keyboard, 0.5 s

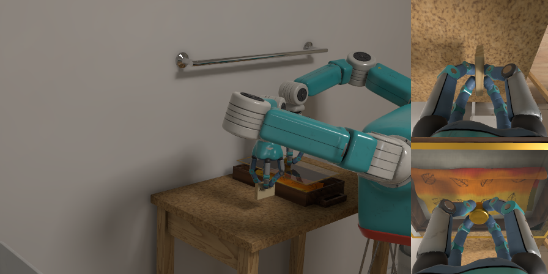R 280 584 1883, 0 100 -1, -7 -1 -100, 20, tips 0 -16 122, 15 0 122, 0 17 123, -18 0 123. L 187 586 1667, 0 100 0, 100 0 -7, 13, tips 0 13 122, 13 0 123, 0 -13 123, -14 0 123. Base. Camera 672, 1 27 96, 100 -3 0

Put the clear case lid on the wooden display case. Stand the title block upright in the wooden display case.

R> f24 w1 j1 x15 index 1 1 2 middle 0 0 -1 ring 0 1 0 L> x13 index 0 1 1 ring 0 1 0
